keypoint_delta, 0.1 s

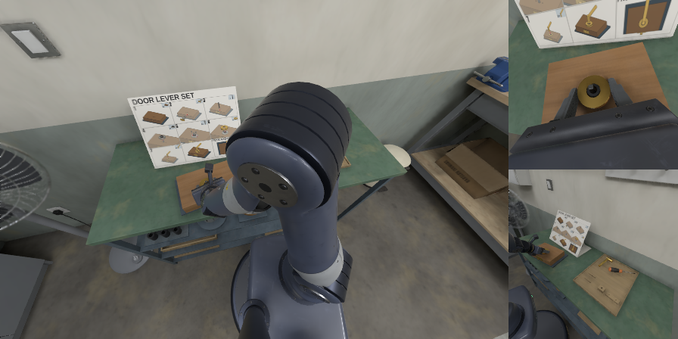R -183 574 330, -37 67 65, 87 0 50, 57. Camera 1443, 0 82 57, 100 0 0

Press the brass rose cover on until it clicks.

R500508501510506502495505493
